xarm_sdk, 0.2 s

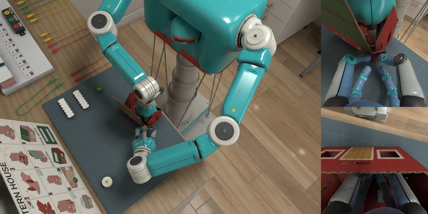R 385 100 22, 3 1 -100, 65 76 3, 0, tips 0 -3 123, 6 0 123, 0 4 123, -6 0 123. L 438 159 46, -63 -53 -57, -76 28 58, 24, tips 0 19 123, 19 0 123, 0 -19 123, -19 0 123. Base. Camera 707 453 1017, -35 -31 -88, -71 70 4
right.set_servo_cartesian([384.8, 99.8, 22.2, 178.5, 0.7, 139.6])
right.set_gripper_position(0)
right.move_thumb(0.0, -3.4, 122.6)
right.move_index(6.0, 0.0, 122.6)
right.move_middle(0.0, 4.5, 122.7)
right.move_ring(-6.0, 0.0, 122.9)
left.set_servo_cartesian([438.4, 158.7, 46.1, 134.4, -35.6, -79.8])
left.set_gripper_position(165)
left.move_thumb(0.0, 18.8, 122.9)
left.move_index(19.1, 0.0, 123.0)
left.move_middle(0.0, -19.0, 123.2)
left.move_ring(-18.9, 0.0, 123.2)
base.move(0.0, 0.0, 0.0)

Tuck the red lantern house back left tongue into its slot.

right.set_servo_cartesian([380.2, 98.6, 10.9, 179.2, 0.5, 139.7])
right.move_thumb(0.0, 25.1, 98.0)
right.move_index(-31.8, 0.0, 83.9)
right.move_middle(0.0, -32.4, 83.8)
right.move_ring(32.7, 0.0, 84.2)
left.set_servo_cartesian([441.9, 162.8, 45.6, 135.0, -35.6, -76.1])
left.set_gripper_position(133)
left.move_thumb(0.0, 14.8, 122.9)
left.move_index(15.1, 0.0, 123.0)
left.move_middle(0.0, -15.0, 123.2)
left.move_ring(-14.9, 0.0, 123.2)
